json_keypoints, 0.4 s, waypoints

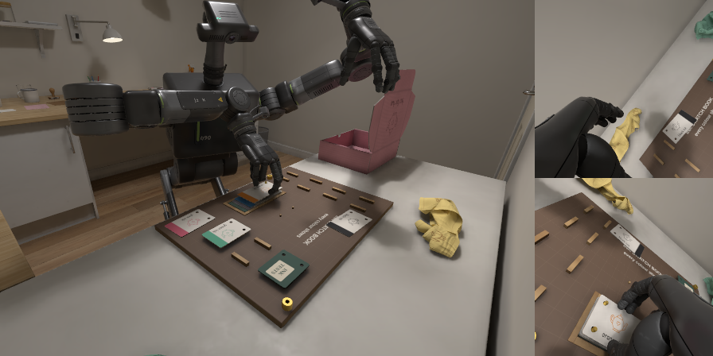R 442 23 802, 1 0 -100, 94 33 1, 43, tips 14 20 124, 23 77 125, 6 79 125, -10 43 57, -22 42 51. L 542 210 1067, 0 0 -100, -100 0 0, 96, tips 15 12 123, 21 -106 124, 4 -106 125, -13 -107 122, -28 -104 102. Camera 1016 -289 1121, -79 44 -42, 47 88 4
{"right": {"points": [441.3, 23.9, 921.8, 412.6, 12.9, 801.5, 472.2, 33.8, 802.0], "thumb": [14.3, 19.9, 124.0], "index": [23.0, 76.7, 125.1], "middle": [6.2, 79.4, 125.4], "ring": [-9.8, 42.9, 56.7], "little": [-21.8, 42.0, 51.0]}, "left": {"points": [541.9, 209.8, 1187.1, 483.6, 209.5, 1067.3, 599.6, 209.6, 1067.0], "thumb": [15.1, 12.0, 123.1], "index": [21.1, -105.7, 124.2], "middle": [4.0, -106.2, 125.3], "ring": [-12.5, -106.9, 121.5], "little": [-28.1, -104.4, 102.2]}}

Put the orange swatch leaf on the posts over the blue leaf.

{"right": {"points": [441.8, 23.8, 918.1, 420.2, 15.2, 797.9, 465.7, 31.1, 798.3], "thumb": [16.0, 33.3, 121.2], "index": [22.6, 71.5, 124.4], "middle": [5.9, 71.3, 123.4], "ring": [-9.9, 43.1, 56.6], "little": [-21.3, 41.7, 51.5]}, "left": {"points": [541.9, 209.5, 1187.1, 483.7, 209.3, 1067.2, 599.7, 209.4, 1067.0]}}
